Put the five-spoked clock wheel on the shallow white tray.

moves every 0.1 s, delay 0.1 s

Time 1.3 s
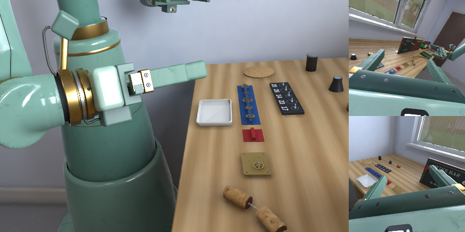C529 R501544355589506544543461418110e446475362 L509536466549499413413486452110e431485517

Re470499488 L500499501e490511502
Re471501487 Le488514502
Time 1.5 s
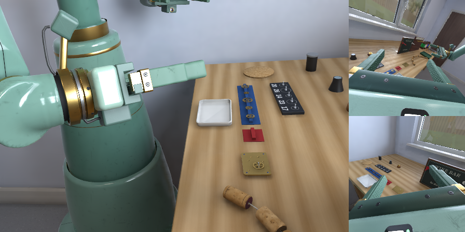C529 R501543355589506544543461418110e440475360 L509536466549499413413486452110e430486517

Re474502488 Le487515502
Re476502488 Le487517503
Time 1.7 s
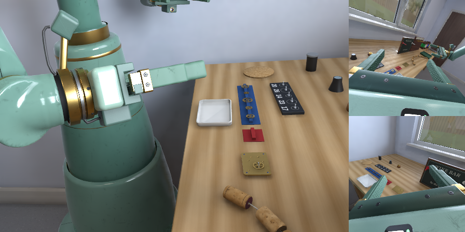C529 R501543355589506544543461419110e434475357 L509536466549499413413486452110e427489517

Re478503489 Le487518504
Re481504490 L500499500e488518504
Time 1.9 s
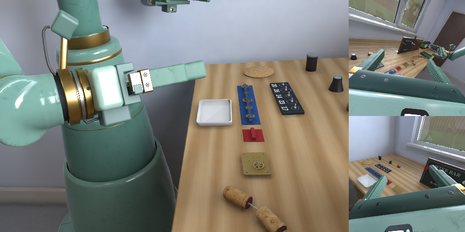C529 R501543355589507544543461418110e429475354 L509536466549499413413486452110e424493518

Re484504491 Le489518503
Re486504491 Le490517503
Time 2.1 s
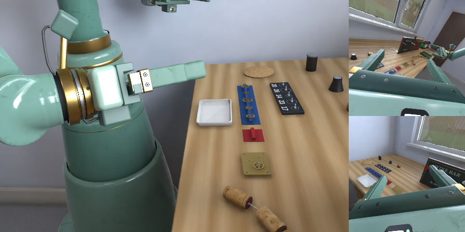C529 R501543355589507544543461418110e424476352 L509536466549499413413486452110e421497519

R500500500e488504493 Le492516503
Re491504494 L500500500e493514503
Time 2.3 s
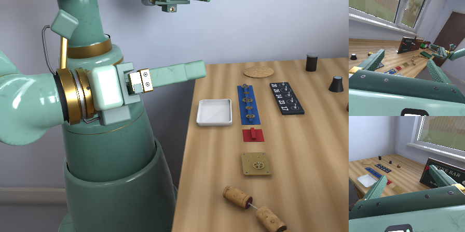C529 R501543355589507544543461419110e421477350 L509536466549499413413486452110e419501519

Re493503495 Le495512503
R500500500e495503497 Le496509502
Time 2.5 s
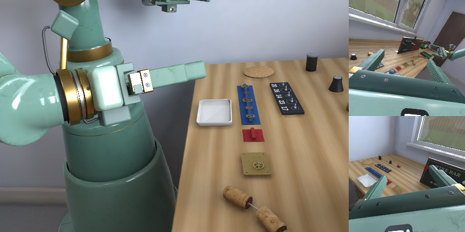C529 R501543355589507544543461419110e419478348 L509536466549499413413486452110e417504520

Re497503498 L500500501
hold
